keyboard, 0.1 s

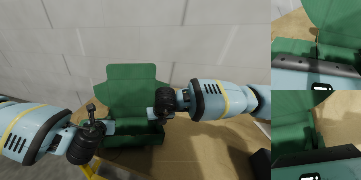R 110 382 329, 5 92 38, 99 -8 6, 12. L -137 358 322, -1 50 87, 100 0 1, 2. Base. Camera 1197, 0 51 86, 100 0 0

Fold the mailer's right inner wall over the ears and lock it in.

R> a1 j2 x12 L> x2
